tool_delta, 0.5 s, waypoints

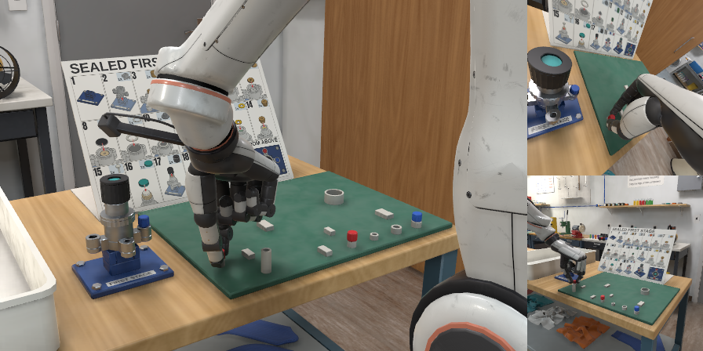R -63 366 751, -1 100 0, 27 0 96, 0, tips 21 51 176, 23 81 178, 9 63 95, -14 58 84, -30 58 76. Base. Camera 406, 0 32 95, 100 0 0

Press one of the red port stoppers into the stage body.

R509494463500500509500t501515495i502484494m500501495r500502496l500501497 B500500500
